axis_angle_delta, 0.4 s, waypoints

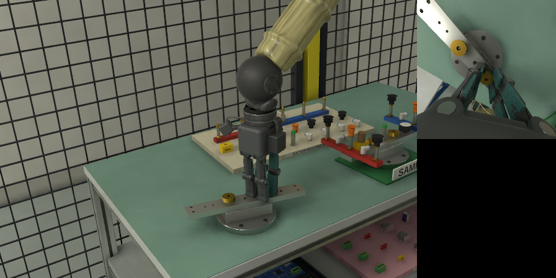R 716 168 66, 0 0 -100, -11 -99 0, 22. Base. Camera 298 936 570, 53 -75 -41, -83 -55 -7

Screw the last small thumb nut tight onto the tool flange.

position: 0.1 0.0 0.0; rotation: 0.01 -0.03 -1.00 17.7; gripper: 0.0
base: 0.0 0.0 0.0
